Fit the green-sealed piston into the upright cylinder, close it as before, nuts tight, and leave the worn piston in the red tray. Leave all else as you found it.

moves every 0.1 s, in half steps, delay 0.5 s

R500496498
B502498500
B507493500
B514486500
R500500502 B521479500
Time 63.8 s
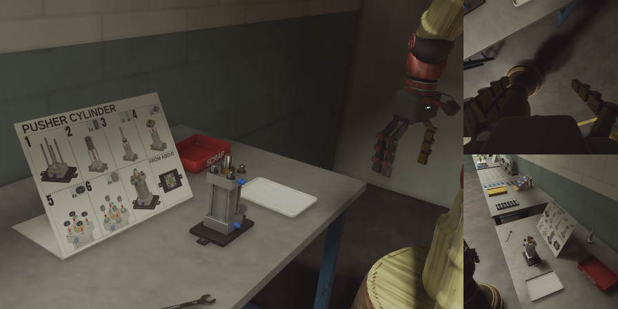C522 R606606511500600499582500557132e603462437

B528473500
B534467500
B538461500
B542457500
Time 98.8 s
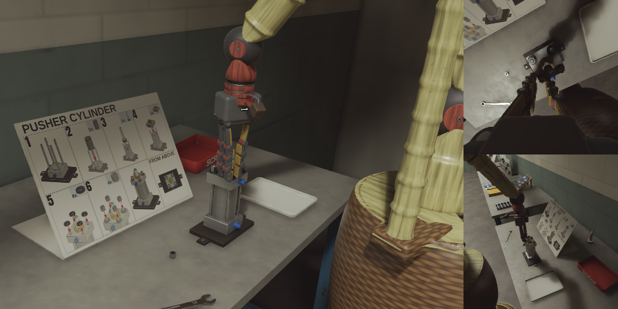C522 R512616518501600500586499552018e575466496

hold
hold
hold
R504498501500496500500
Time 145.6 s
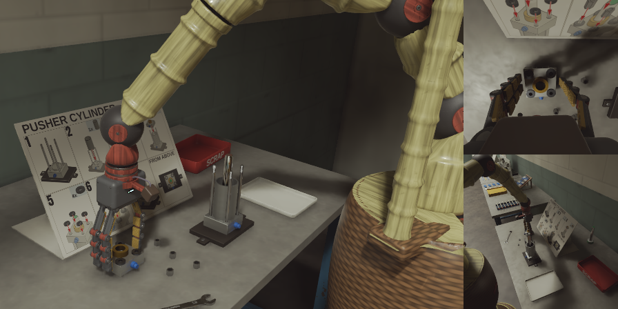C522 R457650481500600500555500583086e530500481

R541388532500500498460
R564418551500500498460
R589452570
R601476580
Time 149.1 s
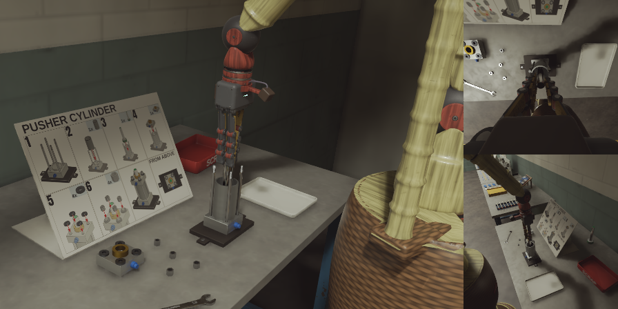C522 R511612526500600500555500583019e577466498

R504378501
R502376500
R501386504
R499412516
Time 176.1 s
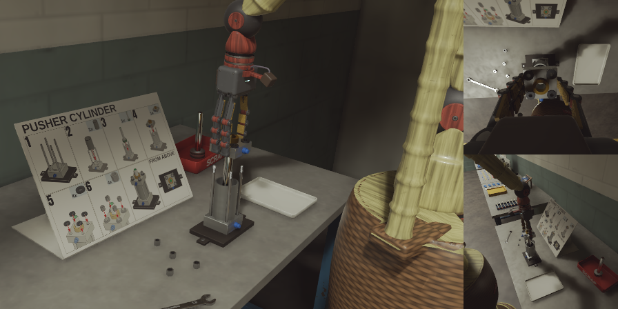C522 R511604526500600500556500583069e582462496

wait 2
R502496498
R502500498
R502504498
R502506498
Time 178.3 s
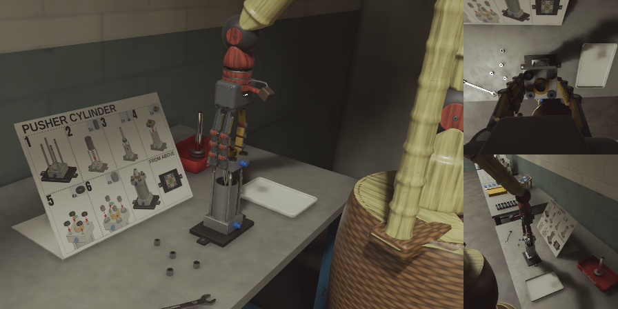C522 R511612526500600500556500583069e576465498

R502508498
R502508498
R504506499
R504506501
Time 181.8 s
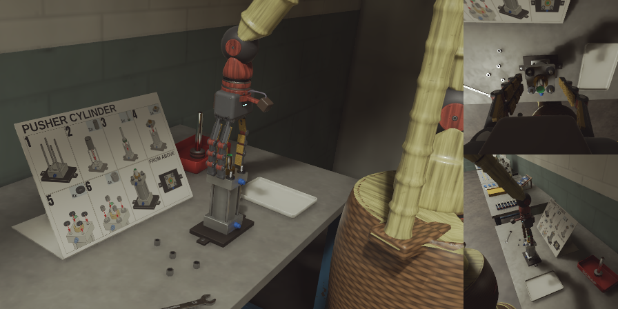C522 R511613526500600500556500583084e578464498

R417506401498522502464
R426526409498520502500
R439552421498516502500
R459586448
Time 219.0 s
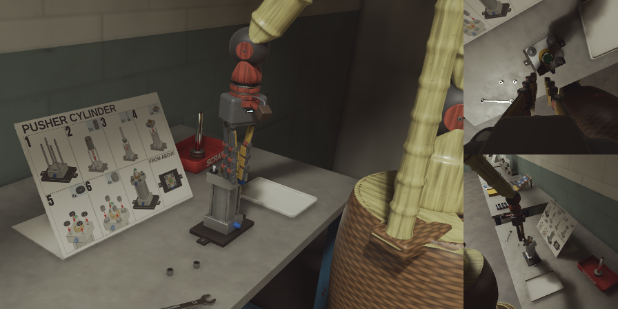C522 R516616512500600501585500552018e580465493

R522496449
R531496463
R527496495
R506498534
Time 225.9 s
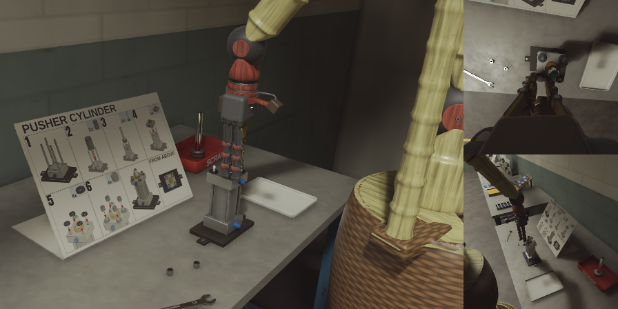C522 R514616517500600500545500589018e577466495

hold
hold
R502496498500504500500
R502496498500516502500
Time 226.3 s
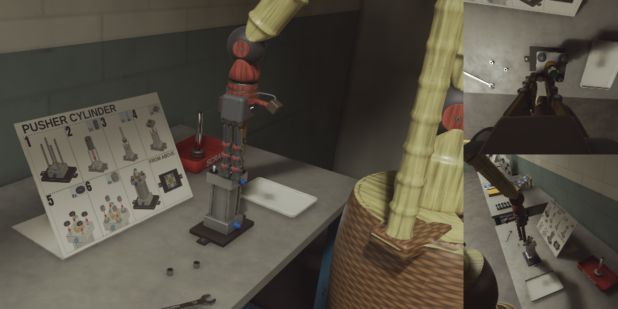C522 R514616517500600500547500588015e577466495

R501496496500532502500
R501496496500542500500
R504496501500488500500
R504496501
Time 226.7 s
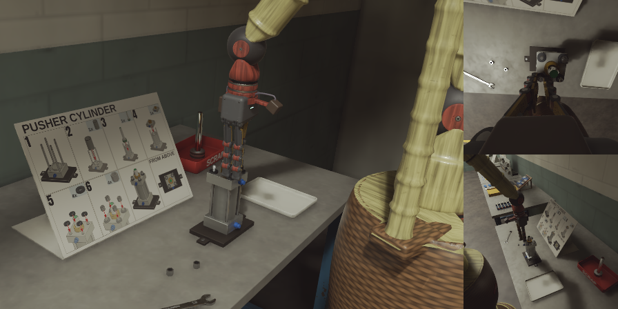C522 R514616517500600500547500588012e577466495

hold
hold
hold
R502496498500516500500
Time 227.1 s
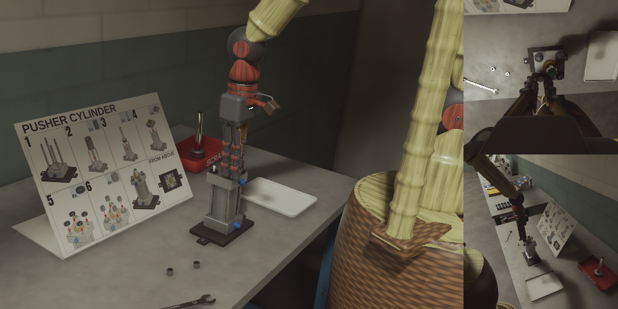C522 R514616516500600500563499578012e577466495

R502496498500532500500
R502496498500528500500
R502496498500514500510
hold
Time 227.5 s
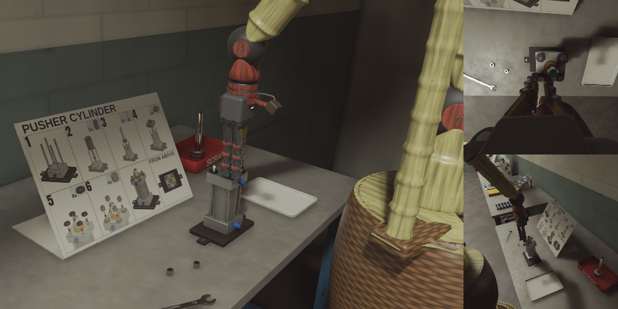C522 R514616517500600500551500586012e578466495

hold
hold
hold
hold
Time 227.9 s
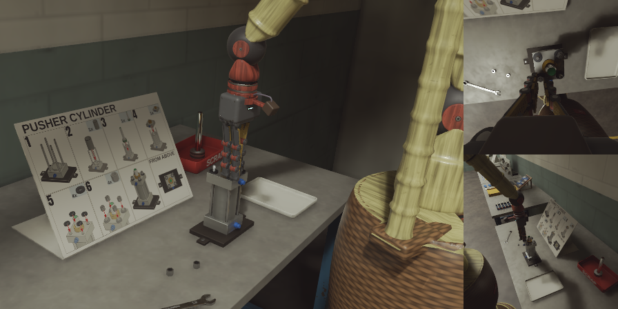C522 R514616516500600500563500578012e577466495

hold
hold
R504474501
R502450498500498500506
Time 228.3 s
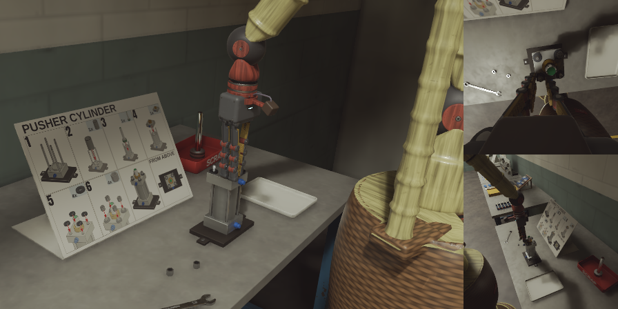C522 R514616516500600500564500577022e577466495

R496434489500490500500
R491438474500476500500
R478460453500446500500
R467480435500416500500
R463496426500398498500
R459498423500392500500
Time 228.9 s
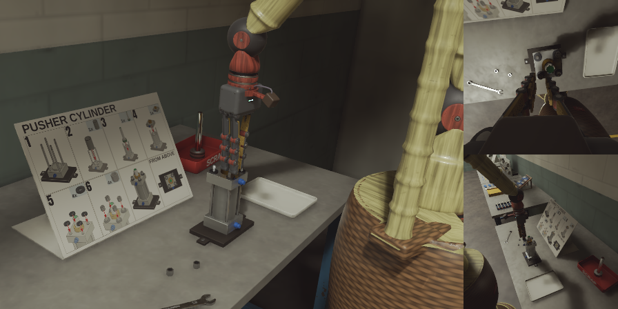C522 R514608516500600500562500578022e582463493

R464504422498392500500
R465510424498394500500
R466528431498406500500
R469550437498424502500
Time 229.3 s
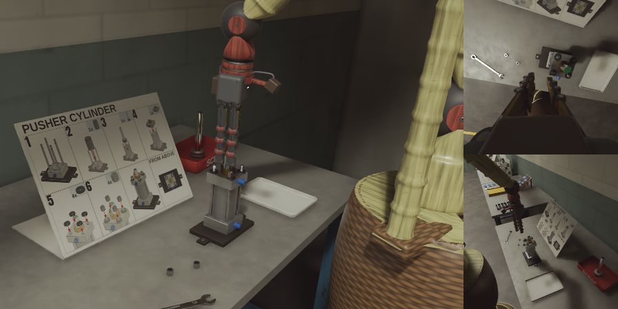C522 R508603504500600501516499599028e582462489

R478584453498456502500
R489610471
R498628489
R502630498500500502500
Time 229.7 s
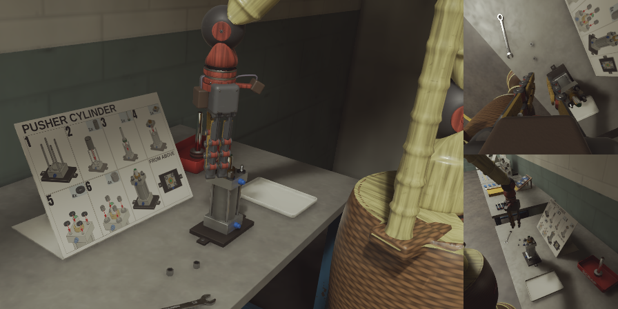C522 R500606489501600501447500585028e575464484

R504614501
R504592501
R504560501
R506536501
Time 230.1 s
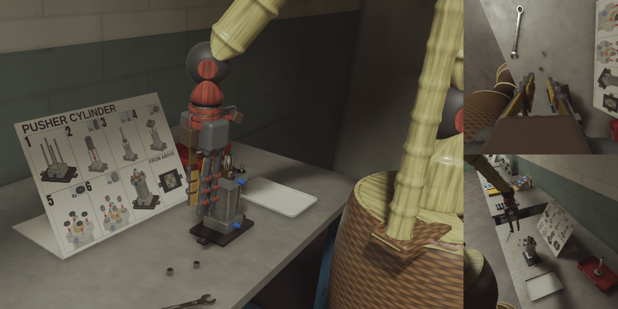C522 R496626482501600501431500572028e560474482

R504514501
hold
hold
hold
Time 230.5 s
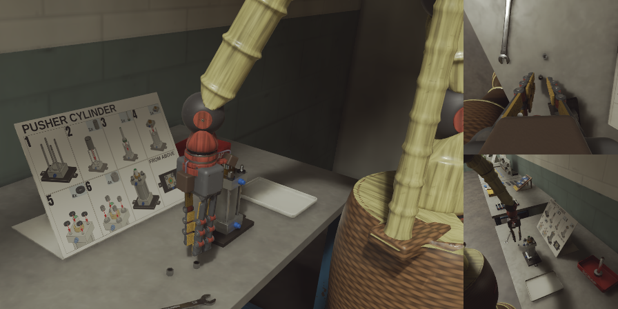C522 R496646482501600501431500572028e548485482

hold
R502510500500506500494
R502524502500512502500
R504532503
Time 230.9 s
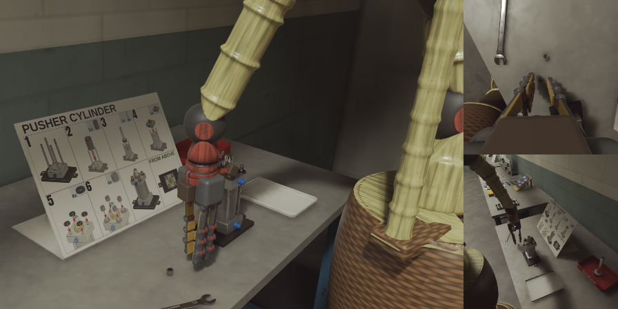C522 R497648482500600500431500572028e546487482

R504526503
R502514500
hold
hold
R504496499500502500485
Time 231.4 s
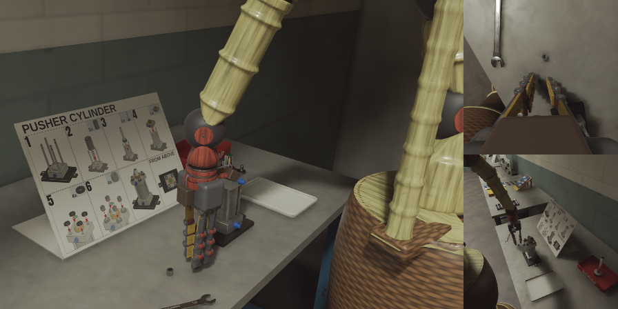C522 R496653483500600500435500576022e544490482

hold
hold
hold
R502496500
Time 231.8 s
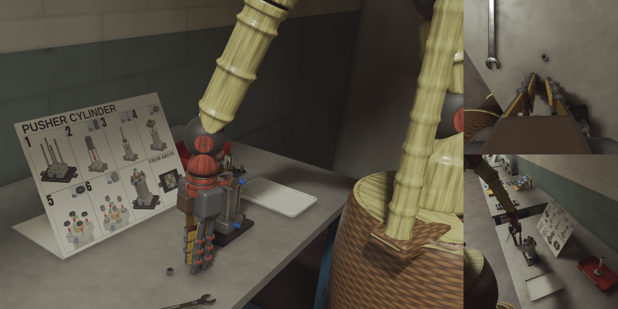C522 R496655483500600500435500576022e543491482

hold
hold
hold
hold
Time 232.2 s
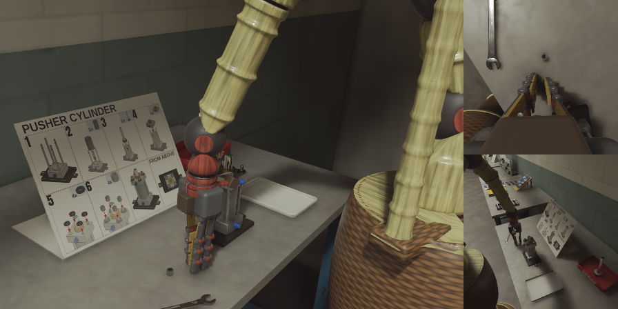C522 R497655483500600500436500576013e543491482

hold
R502478498
R502454498500498500500
R502420500
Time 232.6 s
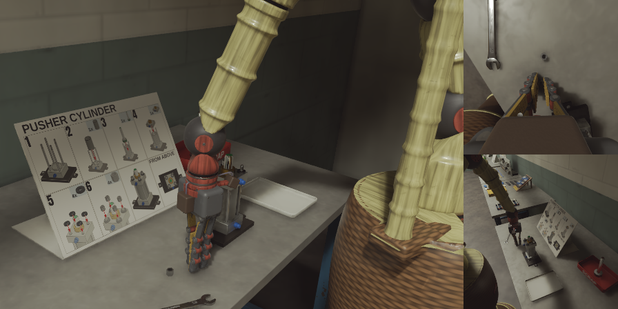C522 R497655483500600500436500576012e543491482

R504398501
R502378500
R502368500
R503364505
R505368515
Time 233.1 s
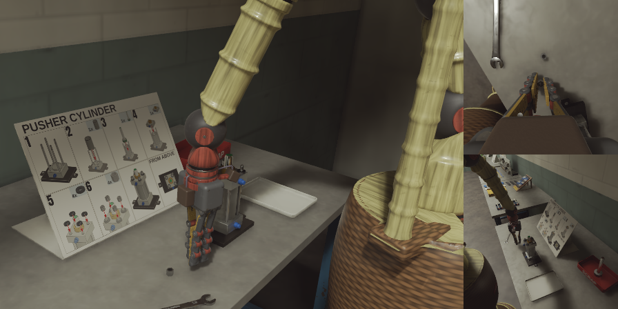C522 R497647483500600500435500576012e548486482

R508386542
R511412571
R515448603500498498500
R518474621
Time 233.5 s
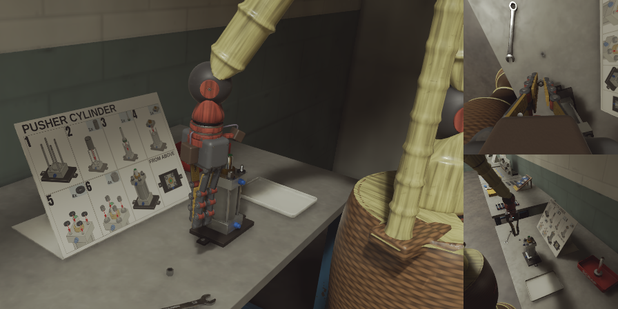C522 R497622483499600500435499576012e564471483

R519490628
R518498619
R515512592
R513526561
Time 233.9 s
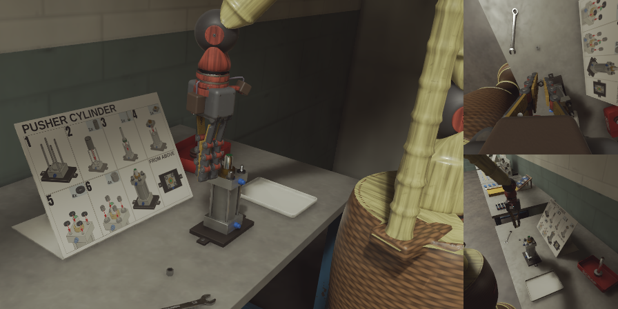C522 R498604496499600500435500576012e576464487

R507534530
R504536511
R504524501
hold
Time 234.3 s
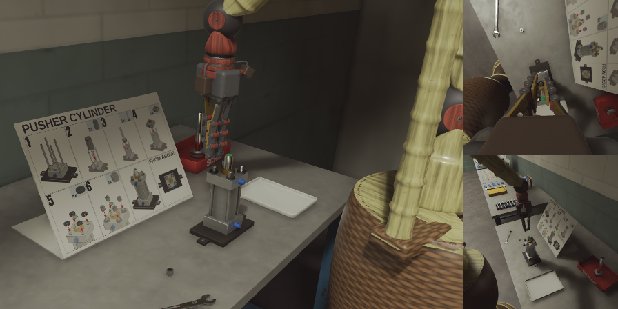C522 R501604519500600499434501575012e576465495

hold
hold
hold
hold
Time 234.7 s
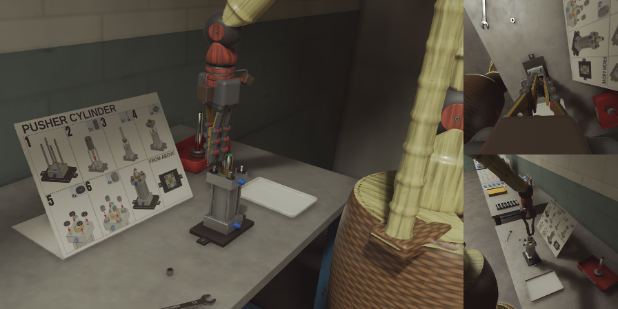C522 R501611523500600500434500575012e572467498

R502498500
R504500503
R506502503
R504504501
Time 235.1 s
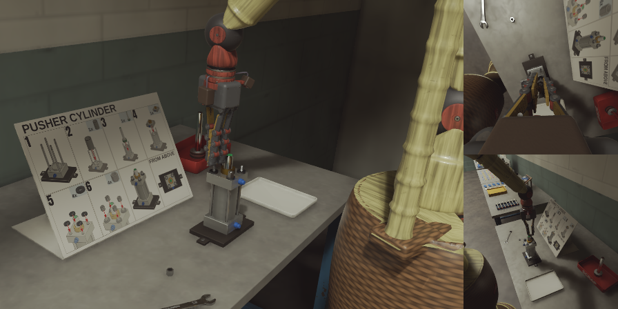C522 R502611523500600500434500575012e572467498

R504506499
R502506498
R502506500
R502506500
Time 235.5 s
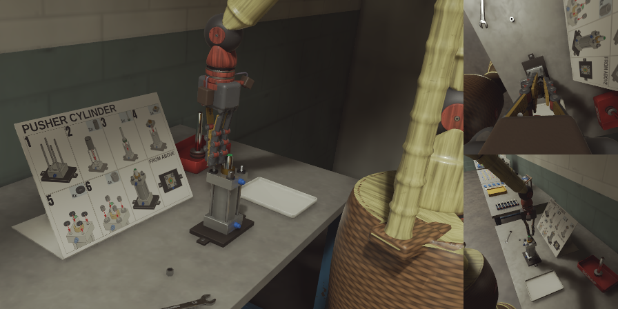C522 R502612524500600500434500575012e571468498

R504504501
R502502500
R502498500
hold
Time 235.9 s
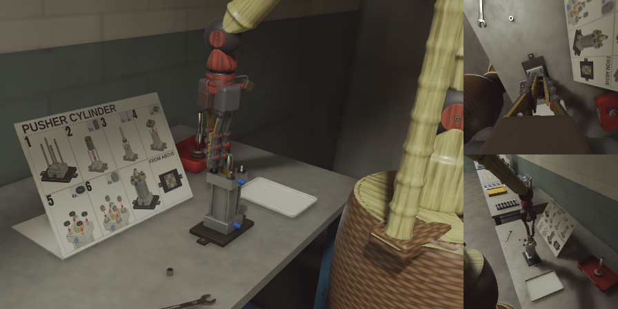C522 R502614523500600500434500575012e570468498

hold
R500498502500540500500
R499498504500582500500
R499498506500604502500
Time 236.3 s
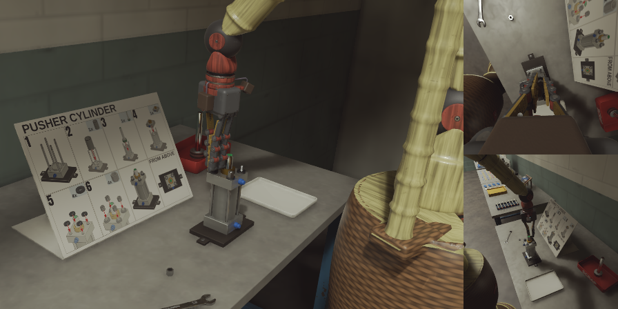C522 R502614523500600500434500575012e570469499

R499498506500608502510
R499498506500608502506
R499498506500600500500
R499496504500566500500
R502496502500526500500
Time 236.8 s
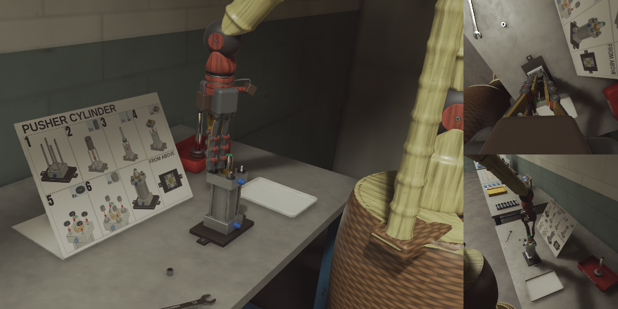C522 R502614524501600500464500593012e569469499

R488496508500492502500
R477500514500474502500
R475504501500466500500
R489504484502466500500
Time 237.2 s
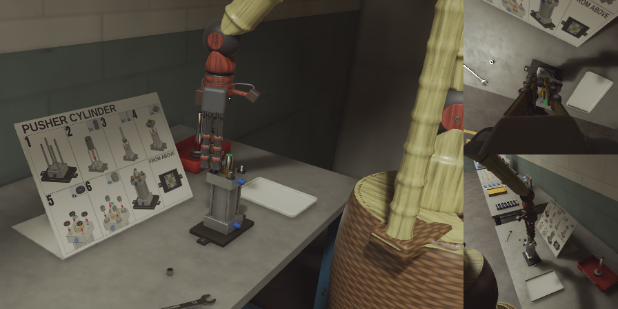C522 R501615525501600500534500594022e569469500

R521502475502476500500
R551498479
R547494501
R532496516
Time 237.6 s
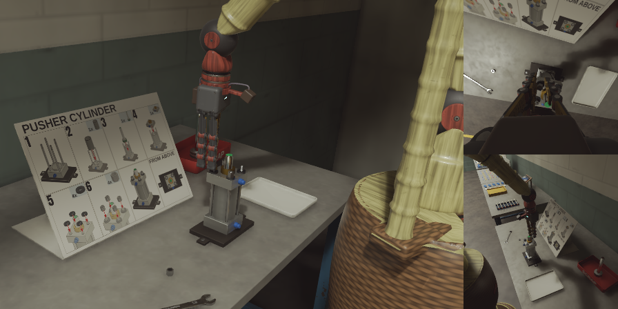C522 R498615526500600499528501596019e566471501

R486496522
R454498516
R453498501
R477498492
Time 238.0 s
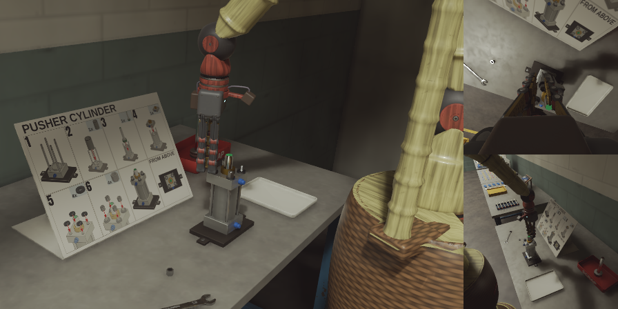C522 R501616524499600501514500599020e570469499

R522498480
R553494479
R547492499
R528494515
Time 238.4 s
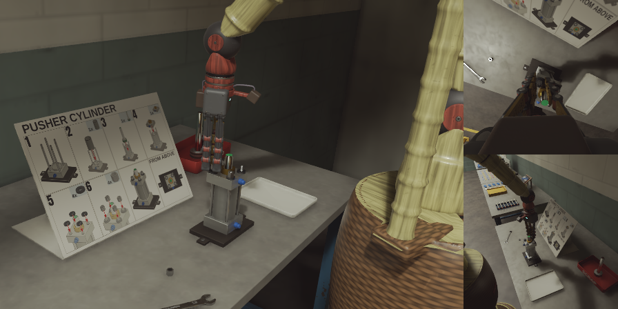C522 R498616525501600499515501599019e565471501

R484496521
R452500515
R455500502
R477498492
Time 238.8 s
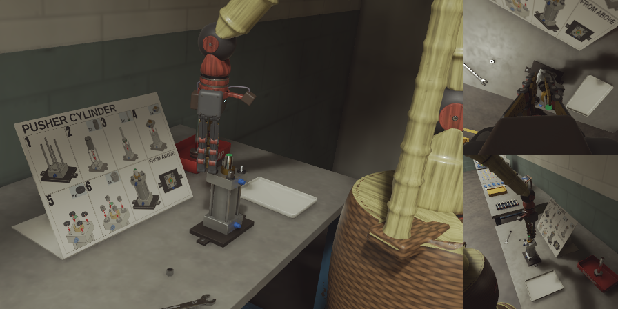C522 R501616523500600500515500599020e570469499

R522498480
R553494479
R549494499
R528496515
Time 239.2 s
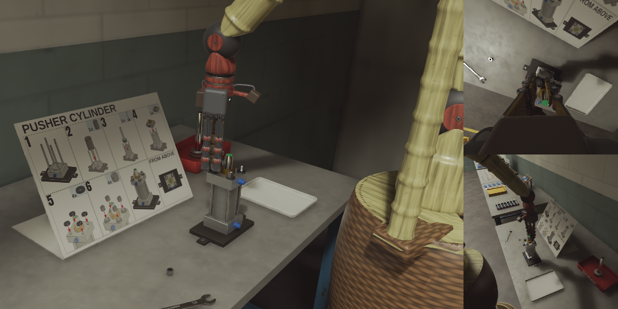C522 R498616525501600499515501599019e565471501

R482496521
R450498517
R455498502
R479498490
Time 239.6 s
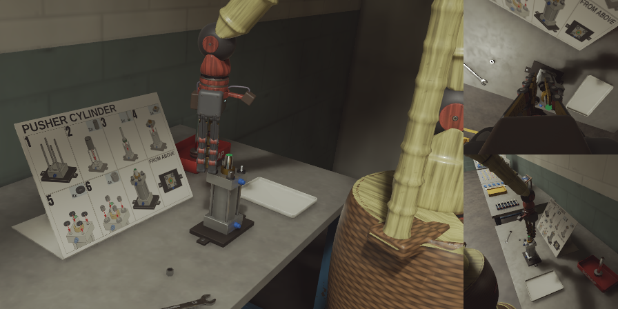C522 R502616523500600500515500599020e570469499

R522496480
R553494479
R547494499
R526498515
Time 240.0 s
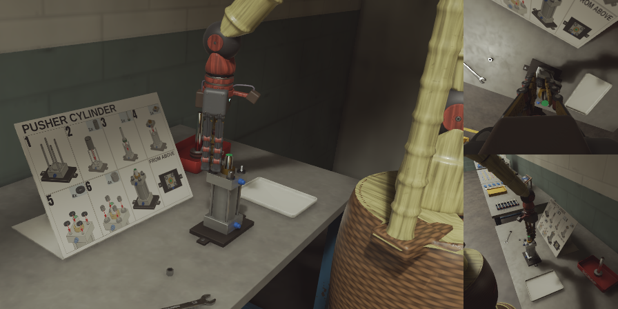C522 R498616525501600499515501599019e565471501

R482498521
R452498517
R455498504
R479498490
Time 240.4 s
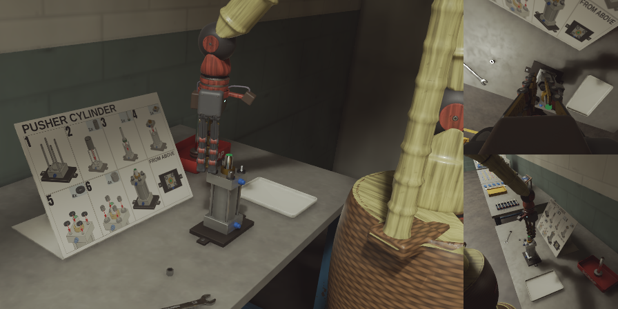C522 R502616524499600501515500599019e570469499

R522496480
R553494479
R547492499
R526498515
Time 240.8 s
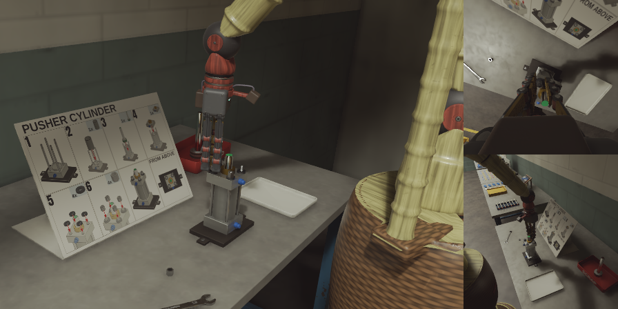C522 R498616525501600499515501599019e565471501

R482498521
R452500517
R455498504
R478498490
